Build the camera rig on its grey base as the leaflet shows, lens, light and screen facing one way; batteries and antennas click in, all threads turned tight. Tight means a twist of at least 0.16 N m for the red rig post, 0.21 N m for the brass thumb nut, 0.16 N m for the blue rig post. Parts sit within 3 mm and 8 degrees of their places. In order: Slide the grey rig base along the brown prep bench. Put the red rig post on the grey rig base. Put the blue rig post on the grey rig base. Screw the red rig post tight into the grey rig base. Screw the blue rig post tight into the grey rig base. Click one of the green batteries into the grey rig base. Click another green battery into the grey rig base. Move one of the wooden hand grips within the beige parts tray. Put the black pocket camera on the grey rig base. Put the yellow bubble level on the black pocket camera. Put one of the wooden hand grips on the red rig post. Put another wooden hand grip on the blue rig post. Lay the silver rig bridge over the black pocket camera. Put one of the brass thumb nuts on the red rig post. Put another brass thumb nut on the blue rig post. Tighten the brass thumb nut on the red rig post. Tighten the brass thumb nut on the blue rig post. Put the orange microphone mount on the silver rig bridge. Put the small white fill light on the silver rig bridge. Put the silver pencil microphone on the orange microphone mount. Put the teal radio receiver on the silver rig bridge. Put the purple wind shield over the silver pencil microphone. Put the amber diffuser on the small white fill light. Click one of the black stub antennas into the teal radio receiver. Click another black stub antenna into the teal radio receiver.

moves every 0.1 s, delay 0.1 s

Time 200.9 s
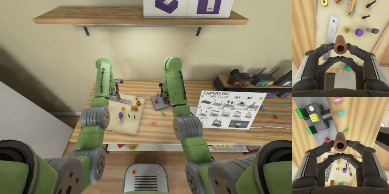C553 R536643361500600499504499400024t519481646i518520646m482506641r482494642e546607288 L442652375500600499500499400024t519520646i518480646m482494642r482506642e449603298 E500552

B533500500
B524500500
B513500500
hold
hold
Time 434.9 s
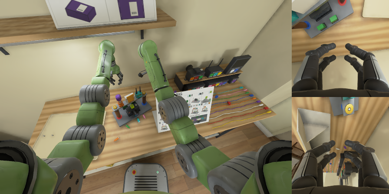C552 R521625379525596512461499592023t519480646i518519647m482520647r482480647e530591302 L447637391500600498400500494023t518520647i518480646m482480646r482519646e450586316 E500552

hold
hold
hold
hold
L501498497
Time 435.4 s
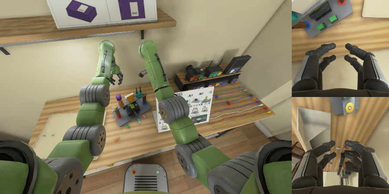C552 R521626379525596511461499592023t519480647i518519647m482520647r482480647e530590302 L447637391500600498400500494023t518520647i518480646m482480646r482519646e450586315 E500552

L501498496
hold
hold
hold
hold
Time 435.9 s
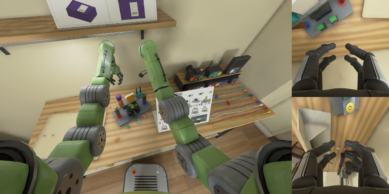C552 R521626379525596511461499592023t519480646i518519647m482520647r482480647e530591302 L447637391500600498400500494023t518520647i518480646m482480646r482519646e450586315 E500552

hold
hold
hold
hold
hold
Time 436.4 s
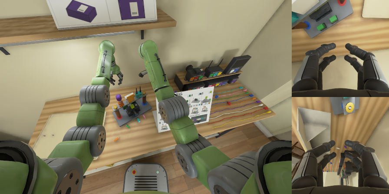C552 R521626379525596511461499592023t519480646i518519647m482520647r482480647e530591302 L447637391500600498400500494023t518520647i518480646m482480646r482519646e450586315 E500552

done
